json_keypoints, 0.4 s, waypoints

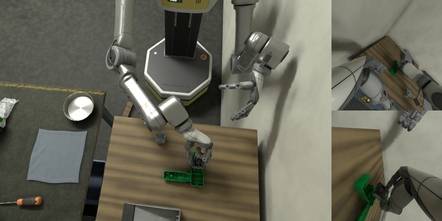R 831 105 84, 80 3 -60, 1 100 7, 20, tips 14 24 134, 17 73 135, 7 48 69, -11 45 61. L 611 194 159, 33 -87 -37, -79 -46 39, 104, tips 9 10 133, 25 -112 135, 6 -113 135, -11 -113 131. Camera 924 -3 936, -31 -4 -95, -10 100 -1
{"right": {"points": [735.3, 101.8, 155.6, 831.2, 85.6, 82.6, 831.7, 125.1, 85.2], "thumb": [14.3, 24.3, 133.6], "index": [16.7, 72.6, 135.2], "middle": [6.8, 47.7, 68.8], "ring": [-10.7, 45.3, 61.0]}, "left": {"points": [572.4, 298.6, 203.4, 562.2, 165.6, 182.8, 660.6, 223.0, 134.5], "thumb": [8.8, 9.9, 133.1], "index": [24.9, -112.5, 134.8], "middle": [6.5, -112.5, 135.3], "ring": [-11.4, -113.2, 131.3]}}

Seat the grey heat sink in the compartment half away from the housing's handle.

{"right": {"points": [732.3, 106.8, 139.6, 829.8, 98.6, 69.0, 830.0, 123.1, 70.7], "thumb": [16.3, 44.3, 128.6], "index": [19.3, 54.3, 129.6], "middle": [6.8, 47.9, 68.4], "ring": [-10.7, 45.4, 60.6]}, "left": {"points": [572.4, 298.3, 203.4, 562.3, 165.2, 182.7, 660.6, 222.8, 134.6]}}
